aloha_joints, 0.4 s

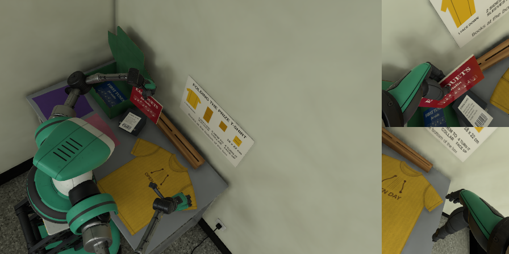R joints 53 112 -24 138 92 -58 38, 423 -301 164, 0 0 -100, 100 8 0, 96, tips 15 -12 123, 21 106 124, 4 106 125, -13 107 122, -28 104 102. L joints 104 55 -56 104 70 -105 50, 547 248 257, -8 -1 -100, -98 -18 8, 0, tips 15 -39 124, 20 -55 126, 4 -54 125, -12 -53 121, -27 -52 109. Torso joints 154. Base. Camera 14 -598 1534, 42 38 -82, 84 -51 19
[1.823, 0.954, -0.981, 1.819, 1.224, -1.828, 0.880, 0.01, 0.015, -0.039, 0.124, 0.020, -0.055, 0.126, 0.004, -0.054, 0.125, -0.012, -0.053, 0.121, -0.027, -0.052, 0.109, 0.929, 1.953, -0.413, 2.407, 1.614, -1.009, 0.659, 1.00, 0.015, -0.012, 0.123, 0.021, 0.106, 0.124, 0.004, 0.106, 0.125, -0.013, 0.107, 0.122, -0.028, 0.104, 0.102, 0.154, 0.000, 0.000, 0.000]

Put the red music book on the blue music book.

[1.789, 1.150, -0.911, 1.772, 1.336, -1.832, 0.678, 0.00, 0.016, -0.059, 0.116, 0.020, -0.043, 0.120, 0.004, -0.049, 0.122, -0.012, -0.052, 0.120, -0.028, -0.052, 0.109, 0.929, 1.954, -0.413, 2.408, 1.613, -1.010, 0.660, 1.00, 0.015, -0.012, 0.123, 0.021, 0.106, 0.124, 0.004, 0.106, 0.125, -0.013, 0.107, 0.122, -0.028, 0.104, 0.102, 0.154, 0.000, 0.000, 0.000]
